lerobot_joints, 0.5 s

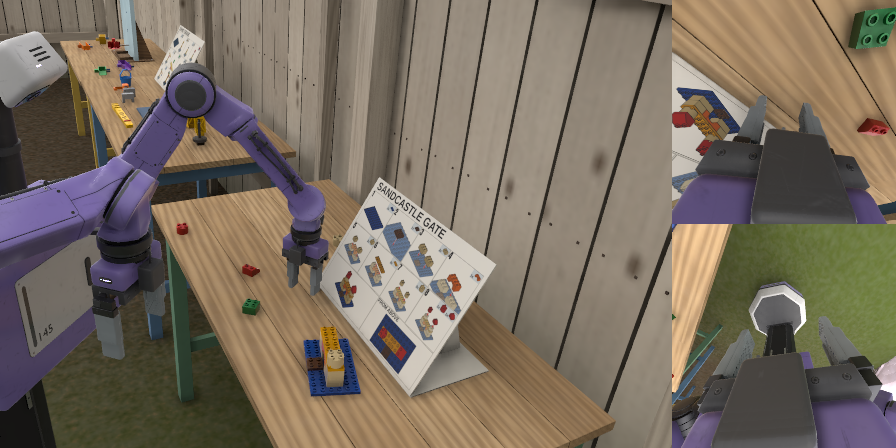R joints 152 40 68 116 -5 -110 103, 341 -109 1011, 0 0 -100, 0 -100 0, 94. L joints 156 13 -22 114 8 -45 -113, 424 414 780, 1 0 -100, -98 21 -1, 48. Torso joints 572. Base. Camera 779 -699 1551, -22 86 -46, 96 28 6
{"right_j1.pos": 151.6, "right_j2.pos": 39.8, "right_j3.pos": 68.0, "right_j4.pos": 116.3, "right_j5.pos": -5.1, "right_j6.pos": -110.1, "right_j7.pos": 102.8, "right_grip.pos": 100, "left_j1.pos": 155.8, "left_j2.pos": 13.4, "left_j3.pos": -22.1, "left_j4.pos": 114.1, "left_j5.pos": 8.3, "left_j6.pos": -44.6, "left_j7.pos": -113.3, "left_grip.pos": 51, "t1.pos": 572.4, "forward.pos": 0.0, "left.pos": 0.0, "turn_left.pos": 0.0}

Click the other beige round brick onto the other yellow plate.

{"right_j1.pos": 151.6, "right_j2.pos": 39.8, "right_j3.pos": 67.9, "right_j4.pos": 116.3, "right_j5.pos": -5.2, "right_j6.pos": -110.1, "right_j7.pos": 102.8, "right_grip.pos": 100, "left_j1.pos": 156.1, "left_j2.pos": 20.8, "left_j3.pos": -38.9, "left_j4.pos": 106.6, "left_j5.pos": 12.6, "left_j6.pos": -48.9, "left_j7.pos": -107.9, "left_grip.pos": 51, "t1.pos": 572.6, "forward.pos": 0.0, "left.pos": 0.0, "turn_left.pos": 0.0}
